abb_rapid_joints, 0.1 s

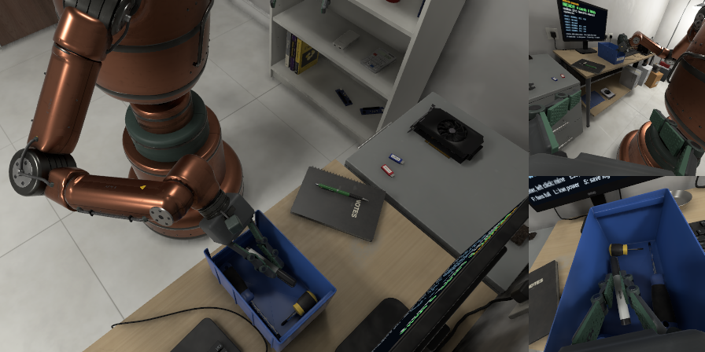R joints -23 41 38 117 -141 63 22, 422 -635 54, 63 -35 -70, -53 -84 -5, 16. L joints 24 46 -7 125 112 -78 131, 452 92 197, -15 -91 -39, -98 18 -4, 138. Torso joints 336. Camera 428 -931 857, -4 55 -84, 100 7 0
T_ROB_R: MoveAbsJ [-22.7,40.5,37.7,116.9,-140.6,63.4,21.6], vmax, fine, tool0;
T_ROB_R: g_MoveTo 15.9;
T_ROB_L: MoveAbsJ [23.9,45.9,-7.0,124.5,112.0,-78.3,131.2], vmax, fine, tool0;
T_ROB_L: g_MoveTo 138.0;
Set_torso [336.4];

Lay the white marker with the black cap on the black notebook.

T_ROB_R: MoveAbsJ [-22.4,44.6,42.4,119.7,-136.4,69.5,23.3], vmax, fine, tool0;
T_ROB_R: g_MoveTo 10.3;
